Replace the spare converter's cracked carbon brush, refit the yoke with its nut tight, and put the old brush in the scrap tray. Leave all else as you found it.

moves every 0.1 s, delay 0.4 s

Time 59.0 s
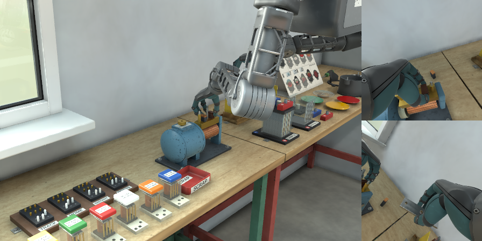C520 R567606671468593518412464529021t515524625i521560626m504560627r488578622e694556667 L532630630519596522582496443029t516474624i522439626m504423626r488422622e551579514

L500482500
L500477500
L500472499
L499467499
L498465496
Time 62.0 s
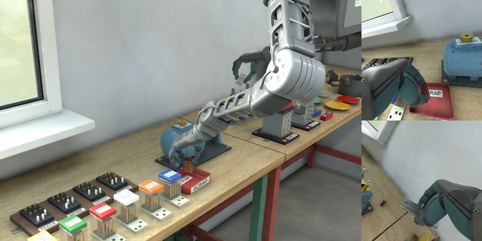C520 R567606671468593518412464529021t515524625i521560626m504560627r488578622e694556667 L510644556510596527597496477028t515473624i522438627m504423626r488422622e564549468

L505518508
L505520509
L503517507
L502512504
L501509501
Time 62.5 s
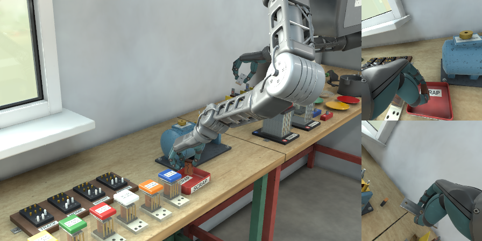C520 R567606671468593518412464529021t515524625i521560626m504560627r488578622e694556667 L510647558510596527597496477028t515473624i522438627m504423626r488422622e565552469

L500507501
L500505500
hold
hold
hold
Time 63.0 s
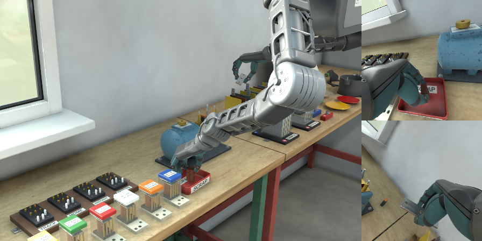C520 R567606671468593518412464529021t515524625i521560626m504560627r488578622e694556667 L512654560510596527597496477028t515473624i522438627m504423626r488422622e567557474

Lt501496499i500504499
Lt501500500i500501500
Lt500502500i500498500m500498500r500498500
Lt500504500i500496500m500495500r500495500
Lt500509501i500486499m500492500r500492500
L500499500t500509501i499484499m500497500r500497500
L500492500t500506501i499488499m500502500r500502500
L500483500i499496499m500506500r500507500e495490491
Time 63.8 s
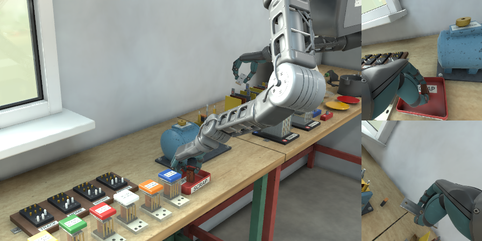C520 R567606671468593518412464529021t515524625i521560626m504560627r488578622e694556667 L512655560510596527597496477029t515474624i522437627m504422626r488422622e568558475

L500472501e492485486
L499464502i500501500e491482485
L499461505e491483486
L500461510e489486490
L500459521499500499500
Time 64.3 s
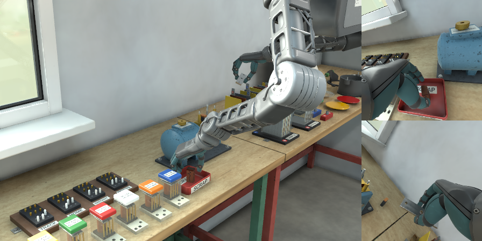C520 R567606671468593518412464529021t515524625i521560626m504560627r488578622e694556668 L512652560510596527597496477048t514483625i521421626m504420626r488419622e567556473

L500456531498501498500
L499457540498501498500
L499461545497500498500
L498469552497500498500
L496477559497501498500
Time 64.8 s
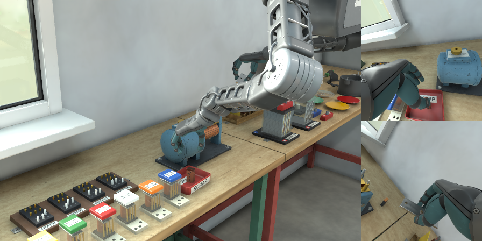C520 R567606671468593518412464529021t515524625i521560626m504560627r488578622e694556668 L512633564511596527597495478046t514483625i521422626m504422626r488422622e562549468

L495486563497501498500
L494492565497500498500
L494495566498500498500e483530571
R500500500500499500500 L494497566498500498500
L495502564497501498500
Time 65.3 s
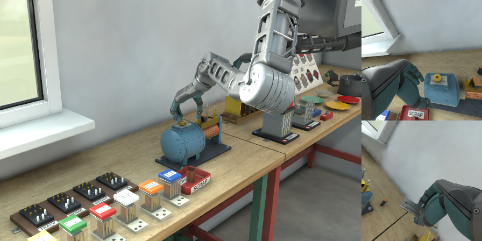C520 R567606671468593518412464529021t515524625i521560626m504560627r488578622e694556667 L511615588514597522597491477046t514483625i521422626m504422626r488422622e551563483

L499509563497501498500
L504518559497500498500
L508526553498500498500e499500553
L512534547498500498500e491494544
R500499500 L513539541498500498500e484490538
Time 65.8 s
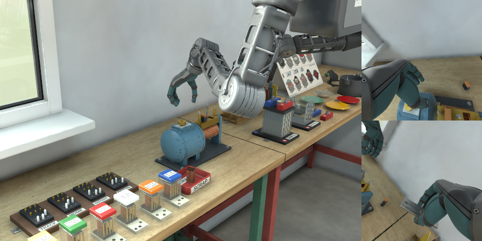C520 R567606671468593518411464529021t515524625i521560626m504560627r488578622e694556668 L508613621518597517597486478046t514483625i521422626m504422626r488422622e543577518

L511539531498500499500e490492531
L508536522499500499500e501495525
L506533513e506498518
L503529509
L501525504
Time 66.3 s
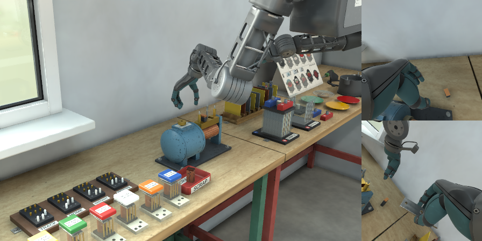C520 R567606671468593518411464529021t515524625i521560626m504560627r488578622e694556668 L512627647521597511596481478046t514483625i521422626m504422626r488422622e540576545

L501520501
L501511500
L500504500
hold
hold
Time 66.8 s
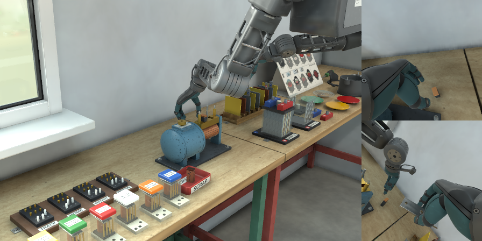C520 R567606671468593518411464529021t515524625i521560626m504560627r488578622e694556668 L514643654522597510596480478046t514483625i521422626m504422626r488422622e541575554

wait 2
L502504504499499500500
L504508509
L505511512500499500500
L505513511500499500500
L503514506
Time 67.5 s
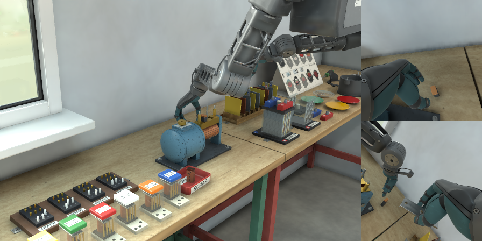C520 R567606671468593518411464529021t515524625i521560626m504560627r488578622e694556668 L514646654522597511596480478046t514483625i521422626m504422626r488422622e542575555

L502513504
L500513501
L500511500
L500507500
hold
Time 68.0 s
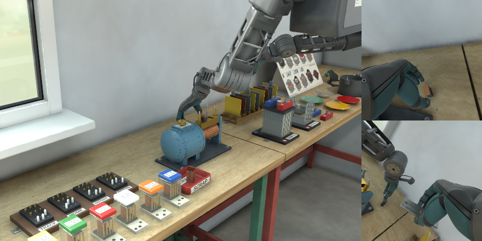C520 R567606671468593518411464529021t515524625i521560626m504560627r488578622e694556668 L516652659522597510596480480046t514483625i521422626m504422626r488422622e544573562

hold
hold
Lt502489500i500509501
Li501507501
Li500507501
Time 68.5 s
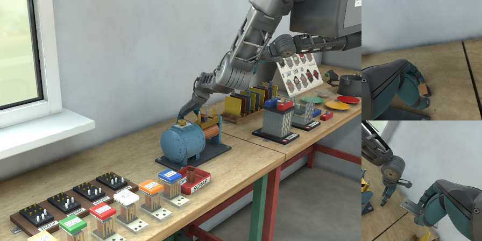C520 R567606671468593518411464529021t515524625i521560626m504560627r488578622e694556668 L516656659522597510596480480046t514483625i521422626m504422626r488422622e545573565

Li500509500
Li499510499
Li500509499
Li499510497
Lt500498499i499513496
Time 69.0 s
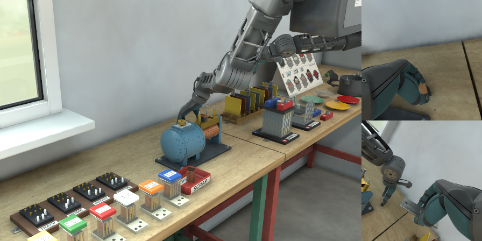C520 R567606671468593518411464529021t515524625i521560626m504560627r488578622e694556668 L516656659522597510596480480032t516473625i522430627m504422626r488422622e545573564

Lt500496498i499514495
Lt501492497i499514495
Lt501488497
Lt502483496i500511496
L500498500
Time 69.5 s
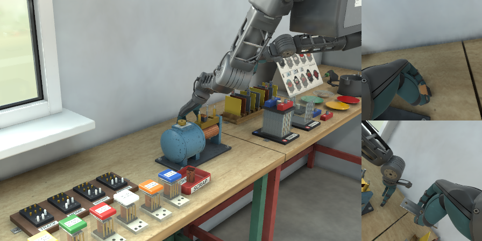C520 R567606671468593518411464529021t515524625i521560626m504560627r488578622e694556668 L516656659522597510596480480031t516477625i521440625m504422626r488422622e545573564

L500491500
L500482500
L501473498500501500500
L502466494500502500500e492505481
L506459487500506500500e489506472
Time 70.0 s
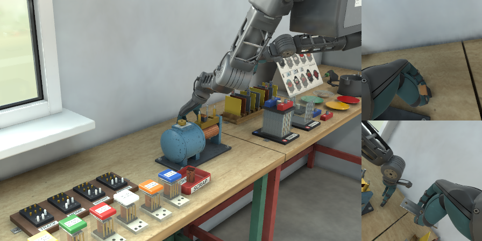C520 R567606671468593518411464529021t515524625i521560626m504560627r488578622e694556668 L516656659522597510596480480029t515476624i522441625m504422626r488422622e545573564

L510455480500509500500e489506466
L514453475500511500500e489505464
L515452472500513500500
L515451471499514500500
L516453469499513500500
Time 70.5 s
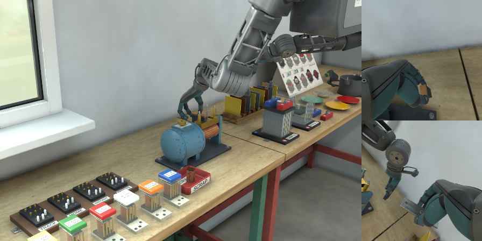C520 R567606671468593518411464529021t515524625i521560626m504560627r488578622e694556668 L518639656522597509595481475029t515475624i522440625m504422626r488422622e542575556

L518462467500513499500
L519475465500512499500
L515495472499509499500
L510511482499506499500
L505519492
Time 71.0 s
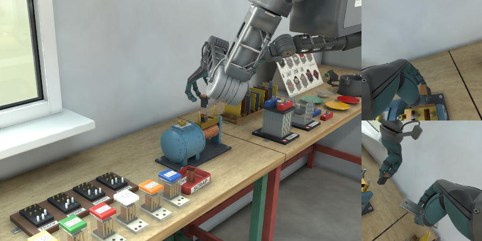C520 R567606671468593517411464529021t515524625i521560626m504560627r488578622e694556668 L527615641523597504587481455029t515475624i522440625m504422626r488422622e537576538

L501520497e500499493
L500516500
L500511501
L501506500
hold
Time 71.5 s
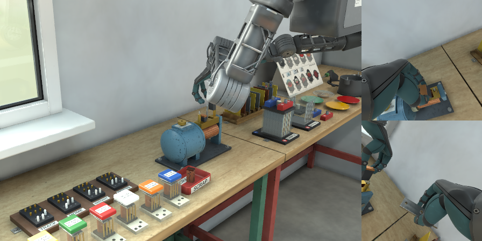C520 R567606671468593518411464529021t515524625i521560626m504560627r488578622e694556668 L532616630524597500581480445029t515475624i522440625m504422626r488422622e536576525

hold
L499502501500498502500
L499504501500495503500
L499506501500494504500
L499506501500495503500
L499506501499496502500
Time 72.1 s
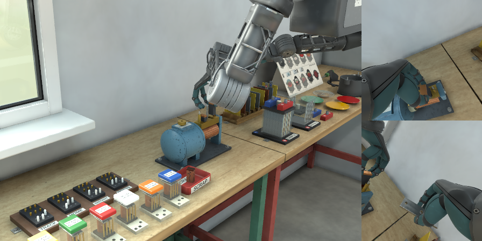C520 R567606671468593518411464529021t515524625i521560626m504560627r488578622e694556668 L532620630525597500581480445029t515475624i522440625m504422626r488422622e536575525

L499505500
L499505500500499501500
L500506500
hold
hold
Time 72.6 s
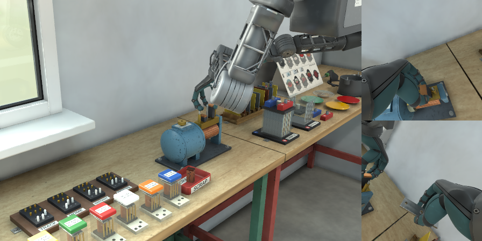C520 R567606671468593518411464529021t515524625i521560626m504560627r488578622e694556668 L532623631520598502586483452029t515475624i522440625m504422626r488422622e539577526

hold
L499505500
L500511500
L500514500500499499500
L500512500
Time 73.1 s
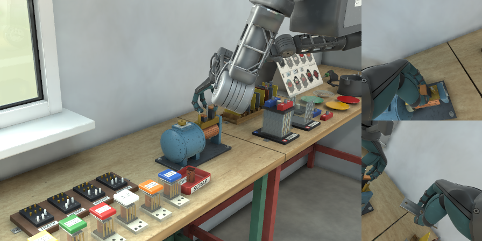C520 R567606671468593518411464529021t515524625i521560626m504560627r488578622e694556668 L532625631519598502587484453029t515475624i522440625m504422626r488422622e539577526

L500507500
hold
hold
Lt502489498i499500500
Lt501496499
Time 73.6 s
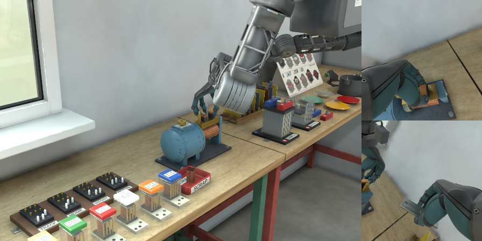C520 R567606671468593518411464529021t515524625i521560626m504560627r488578622e694556668 L532630631520598502587483453029t515475624i522440625m504422626r488422622e540577526

L500501500t500501500i500499500m500499500r500499500
Lt500504500i501499499m500496500r500496500
Lt500506500i501496499m500494500r500494500
L500499500t501509500i500482499m500496500
L500491500t501506500i499484500m500501500r500501500
R499500499500501500500 L500482500i499489500m500505499r500505500
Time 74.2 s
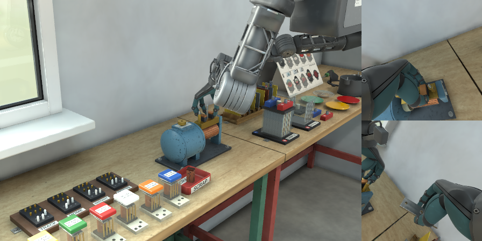C520 R567606671468593518411464529021t515524625i521560626m504560627r488578622e694556668 L532630631520598502587483453031t514476624i522438626m504422626r488422622e540577526

R494500494499502499500 L499474500i499498500
R487501486497504498500 L498469499500501500500m500503500e491497501
R477501475494506496500 L494468494501508502500
R469501466492509495500 L488472487503516503500
R464502460492510494500 L480483476504527505500
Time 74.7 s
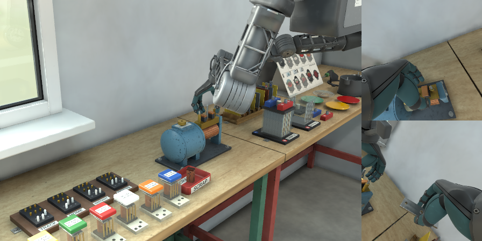C520 R566606670468593518411464530021t515524625i521560626m504560627r488578622e693557667 L532624631520598502587483453047t515484624i521422625m504421625r488421622e540577526

R463502458492511494500 L474492469505537506500
R462502458492511493500e443529465 L471497465506543506500
R462502458492511493500e441522465 L471498465506544506500
R462502458492511493500e441515466 L471498465504544506500
R463502458492511493500e441507476 L472499466503543506500e461437474
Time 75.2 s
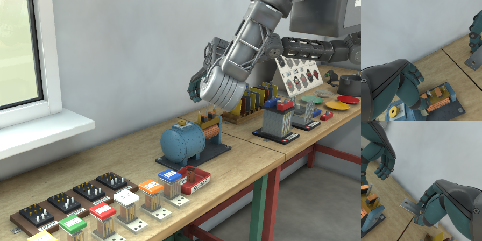C520 R554607655478597511414475545021t515524625i521560626m504560627r488578622e678570658 L526613624515599501571490431047t515484624i521423625m504422626r488422622e531572518

R466503463494510493500e446501480 L473501470502538505500e470447484
R471505470495508494500e456499479 L476505476502530504500
R483512480496506496500e474499482 L486511484501519502500
R493518490498503498500 L493514492501510501500
R498518498 L498510498500504501500
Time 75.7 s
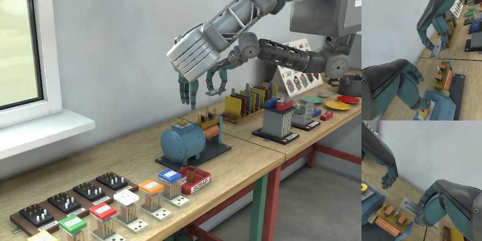C520 R535608633491600500423493563021t515524625i521560626m504560627r488578622e649581641 L512613606503600500503499400047t515484624i521423625m504422626r488422622e510545496

R500513500 L500504500
R500506500500500500500
hold
hold
hold
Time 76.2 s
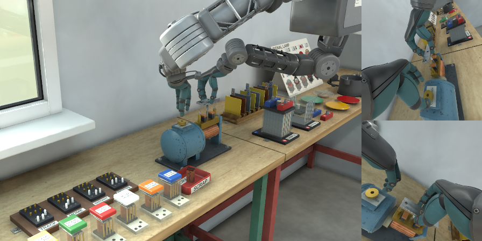C520 R529616626496600496427500569021t515524625i521560626m504560627r488578622e637580634 L506617600500600500479500402047t515484624i521423625m504422626r488422622e506536494

R499502500502500500500
R498505500504500500500
R498506500
R499506500
hold
hold
